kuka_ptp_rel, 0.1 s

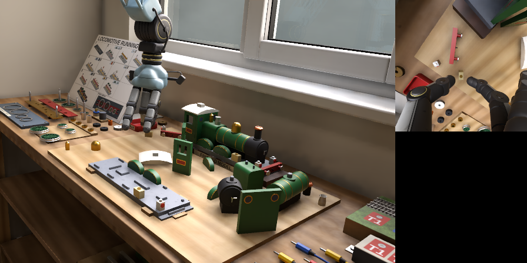R joints -29 46 -3 96 3 40 153, 686 307 60, -3 -3 -100, -62 -79 4, 25, tips 0 -25 175, 30 125 157, 0 23 178, -30 125 157. Torso joints 478. Camera 260 -745 397, 47 83 -30, 88 -47 7

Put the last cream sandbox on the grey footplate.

PTP_REL {A1 0.08, A2 0.13, A3 0.10, A4 0.00, A5 -0.14, A6 -0.11, A7 -0.34}
